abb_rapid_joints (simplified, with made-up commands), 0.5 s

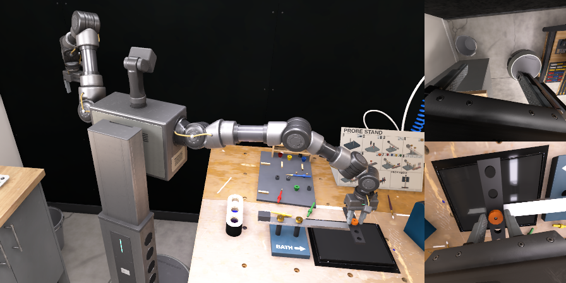R joints 158 73 117 47 -6 58 68, 151 -907 132, 0 0 -100, -41 91 0, 37. L joints 159 10 118 116 19 44 132, 308 576 344, 0 0 -100, 0 -100 0, 110. Torso joints 780. Base. Camera -1000 -755 1083, 79 32 -51, 39 -92 2
T_ROB_R: MoveAbsJ [157.6,73.2,116.6,47.3,-6.0,58.2,67.9], v10, fine, tool0;
T_ROB_R: g_MoveTo 36.8;
T_ROB_L: MoveAbsJ [159.4,10.3,117.8,115.6,18.9,44.1,131.5], v10, fine, tool0;
T_ROB_L: g_MoveTo 110.0;
Set_torso [780.2];
Set_base [0.0,0.0,0.0];

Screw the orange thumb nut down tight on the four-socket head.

T_ROB_R: MoveAbsJ [149.6,73.2,109.0,45.2,23.2,57.3,26.0], v80, fine, tool0;
Set_base [0.1,0.0,0.0];
